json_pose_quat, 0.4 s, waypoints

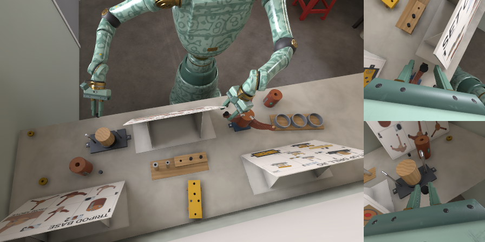R 421 -646 110, 74 -26 -62, -33 -94 -1, 20. L 568 -55 186, 10 -37 -92, -97 -26 -1, 50. Base. Camera 919 -369 966, -41 12 -91, 21 98 4
{"right": {"position": [0.421, -0.646, 0.110], "rotation": [0.071, 0.886, -0.153, 0.432], "gripper": 0.020}, "left": {"position": [0.568, -0.055, 0.186], "rotation": [0.119, 0.776, -0.599, 0.159], "gripper": 0.050}, "base": [0.000, 0.000, 0.000]}

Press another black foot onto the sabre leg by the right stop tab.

{"right": {"position": [0.410, -0.589, 0.144], "rotation": [0.017, 0.894, -0.139, 0.425], "gripper": 0.000}, "left": {"position": [0.579, -0.041, 0.216], "rotation": [0.134, 0.771, -0.595, 0.183]}}
